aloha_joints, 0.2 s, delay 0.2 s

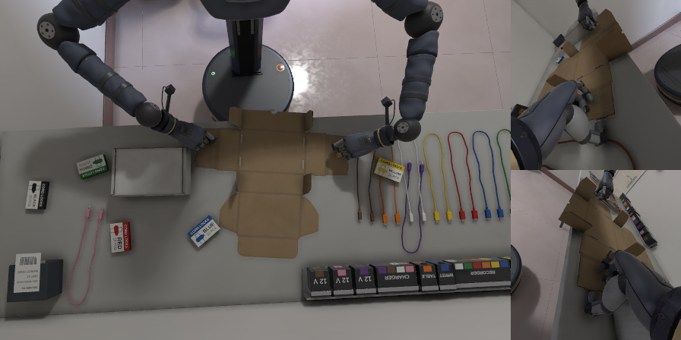R joints 50 67 -76 111 92 -35 -36, 445 -197 802, 5 11 -99, 40 91 12, 30, tips 16 16 107, 16 78 108, 6 43 75, -10 40 66, -21 39 59. L joints 51 58 -63 76 117 -67 -82, 521 305 802, 1 -12 -99, -11 99 -12, 29, tips 16 -16 107, 16 -78 107, 7 -43 74, -10 -40 66, -21 -39 59. Torso joints 665. Base. Camera 712 -42 1778, -14 2 -99, 9 100 1
[0.891, 1.005, -1.104, 1.322, 2.045, -1.162, -1.439, 0.30, 0.016, -0.016, 0.107, 0.016, -0.078, 0.107, 0.007, -0.043, 0.074, -0.010, -0.040, 0.066, -0.021, -0.039, 0.059, 0.877, 1.162, -1.326, 1.940, 1.605, -0.613, -0.622, 0.31, 0.016, 0.016, 0.107, 0.016, 0.078, 0.108, 0.006, 0.043, 0.075, -0.010, 0.040, 0.066, -0.021, 0.039, 0.059, 0.665, 0.000, 0.000, 0.000]

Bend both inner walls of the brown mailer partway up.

[0.952, 0.998, -1.166, 1.417, 1.900, -1.142, -1.270, 0.31, 0.016, -0.016, 0.107, 0.016, -0.078, 0.108, 0.007, -0.043, 0.075, -0.010, -0.040, 0.066, -0.021, -0.039, 0.059, 0.986, 1.096, -1.399, 1.951, 1.464, -0.723, -0.432, 0.31, 0.016, 0.016, 0.107, 0.016, 0.078, 0.108, 0.006, 0.043, 0.074, -0.010, 0.040, 0.067, -0.022, 0.039, 0.059, 0.664, 0.000, 0.000, 0.000]
